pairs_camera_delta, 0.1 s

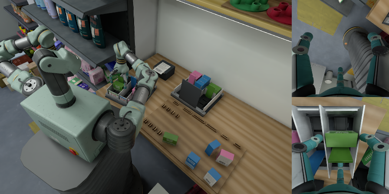R -162 -99 1216, -8 76 64, -50 -59 64, 102, tips 0 -58 147, 54 31 147, -49 28 146. L -509 -151 1091, 0 66 75, 97 -17 15, 142, tips 0 82 147, 71 -41 147, -71 -41 147. Base. Camera 929, 1 -66 -75

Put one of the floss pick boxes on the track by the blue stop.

R: position x=+1 y=-16 z=-19 grip=-2 thumb thumb_x=+0 thumb_y=+0 thumb_z=+0 index index_x=-3 index_y=-2 index_z=+0 middle middle_x=-1 middle_y=+0 middle_z=+0 | L: position x=+0 y=+0 z=+0 rotation rx=+0.0 ry=-0.1 rz=+0.0 thumb thumb_x=+0 thumb_y=+0 thumb_z=+0 | base forward=+0 left=+0 turn_left=+0.0
